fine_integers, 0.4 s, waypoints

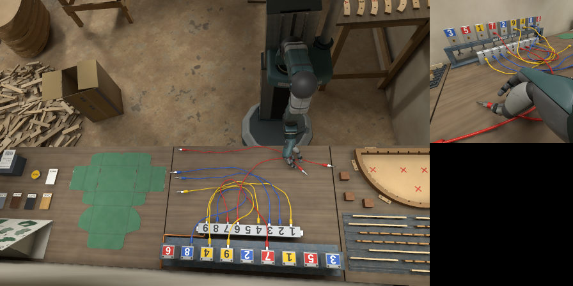R 507 39 42, 52 54 -67, 71 -71 -2, 12, tips 15 28 124, 15 66 125, 6 44 75. Base. Camera 930 -176 1388, -37 -14 -92, -5 99 -14
50735,3923,4217,-24054,-9795,-10635,1165,1478,2840,12390,1543,6639,12536,641,4371,7466,0,0,0

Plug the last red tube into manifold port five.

52212,5446,1830,-23772,-9962,-10691,1279,1473,2851,12389,1533,6664,12535,637,4365,7470,3,0,-9
